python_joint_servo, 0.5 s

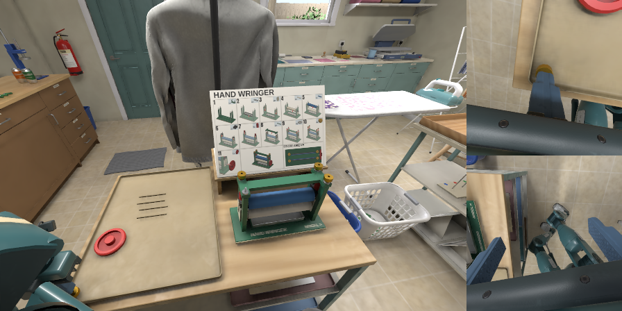R joints 123 71 -94 121 -66 107 -83, 336 -300 347, 0 0 -100, -69 -72 0, 110. L joints 78 128 -119 132 68 -57 -141, 123 461 45, 0 -1 -100, 50 -87 0, 0. Torso joints 419. Base. Head 21 36. Camera 110 32 562, 75 29 -59, 36 -93 0
right.servo_j([2.143, 1.240, -1.640, 2.108, -1.158, 1.875, -1.451])
right.gripper.move(0.110)
left.servo_j([1.360, 2.231, -2.073, 2.311, 1.188, -1.001, -2.459])
left.gripper.move(0.000)
torso.move(0.419)
base.move(0.000, 0.000, 0.000)
head.move(0.373, 0.637)

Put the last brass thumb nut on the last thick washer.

right.servo_j([2.143, 1.238, -1.641, 2.108, -1.158, 1.874, -1.450])
left.servo_j([1.364, 2.197, -2.120, 2.286, 1.155, -0.962, -2.433])
